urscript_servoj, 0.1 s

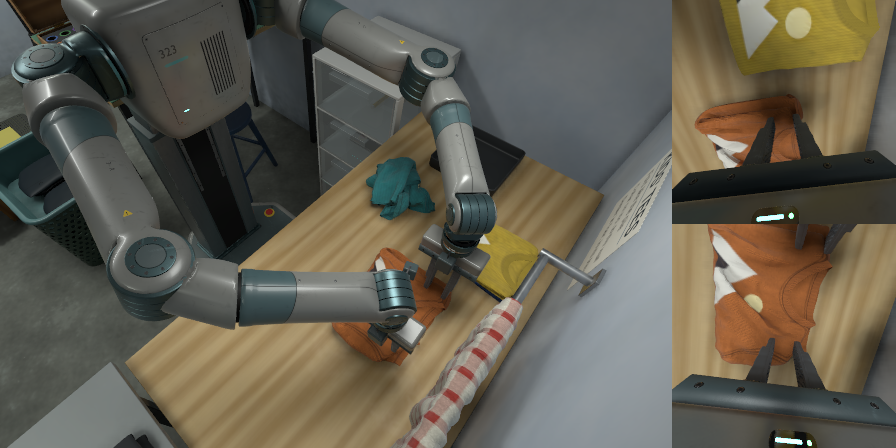R joints 84 17 -101 65 -87 69 -45, 739 -85 824, 3 11 -99, 100 4 4, 34. L joints 80 16 -92 61 85 -76 -41, 753 88 828, 4 -8 -100, 100 5 3, 34. Torso joints 707. Base. Camera 825 -340 1608, -39 43 -82, 74 67 0
servoj([1.4597, 0.3001, -1.7701, 1.1389, -1.5262, 1.2093, -0.7818]) # right
rq_move(188) # right
servoj([1.3889, 0.2752, -1.6010, 1.0685, 1.4766, -1.3316, -0.7187]) # left
rq_move(188) # left
set_torso([0.707])
set_base([0.000, 0.000, 0.0000])

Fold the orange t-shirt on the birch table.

servoj([1.4559, 0.2986, -1.7731, 1.1387, -1.5313, 1.2044, -0.7330]) # right
servoj([1.3857, 0.2695, -1.6036, 1.0606, 1.4733, -1.3323, -0.7627]) # left
set_base([0.000, 0.000, -0.0003])
